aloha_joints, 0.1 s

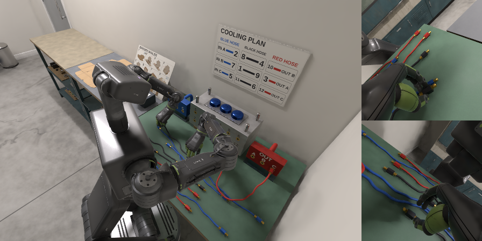R joints 84 1 -103 74 -61 104 54, 356 -8 49, -6 -10 -99, -93 -35 9, 26, tips 15 27 124, 24 68 125, 6 68 125, -10 40 66, -21 39 59. L joints 86 63 -105 113 -73 95 57, 298 306 42, 5 8 -100, 99 10 6, 10, tips 16 -33 124, 24 -60 125, 7 -56 124, -10 -42 56, -22 -42 51. Torso joints 447. Base. Camera -1 -513 922, 33 63 -70, 90 -45 2
[1.503, 1.098, -1.834, 1.976, -1.282, 1.665, 0.990, 0.10, 0.016, -0.033, 0.124, 0.024, -0.060, 0.125, 0.007, -0.056, 0.124, -0.010, -0.042, 0.056, -0.022, -0.042, 0.051, 1.467, 0.023, -1.802, 1.285, -1.067, 1.819, 0.943, 0.27, 0.015, 0.027, 0.124, 0.024, 0.068, 0.125, 0.006, 0.068, 0.125, -0.010, 0.040, 0.066, -0.021, 0.039, 0.059, 0.447, 0.000, 0.000, 0.000]

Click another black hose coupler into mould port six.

[1.502, 1.098, -1.834, 1.975, -1.282, 1.665, 0.989, 0.00, 0.019, -0.061, 0.112, 0.021, -0.044, 0.119, 0.005, -0.044, 0.118, -0.010, -0.042, 0.057, -0.022, -0.042, 0.051, 1.485, 0.075, -1.807, 1.415, -1.135, 1.715, 1.006, 0.26, 0.015, 0.026, 0.124, 0.024, 0.068, 0.125, 0.006, 0.067, 0.125, -0.010, 0.040, 0.067, -0.021, 0.039, 0.059, 0.447, 0.000, 0.000, 0.000]
